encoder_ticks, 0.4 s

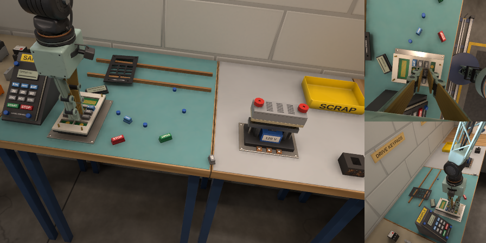R joints 9 30 133 0 18 80, 569 -86 61, 0 0 -100, -100 0 0, 18. Torso joints 146. Camera -35 -448 669, 71 5 -70, 13 -99 6
2152,2388,3557,2052,2248,2962,18,146

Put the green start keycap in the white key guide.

2178,2359,3543,2052,2291,2970,47,146
